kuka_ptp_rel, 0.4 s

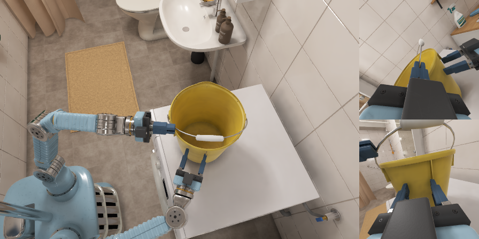R joints -8 39 4 45 66 48 -83, 734 -32 195, 54 84 8, 84 -55 0, 57. L joints -23 19 11 64 -49 19 -28, 666 45 302, 94 -34 1, -19 -55 -81, 4. Torso joints 236. Camera 601 -293 1051, 12 44 -89, 96 -26 0

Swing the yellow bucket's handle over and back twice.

L: PTP_REL {A1 -0.24, A2 -0.22, A3 -0.58, A4 0.65, A5 -0.67, A6 -0.90, A7 0.87}
L: GRIP(10.9)
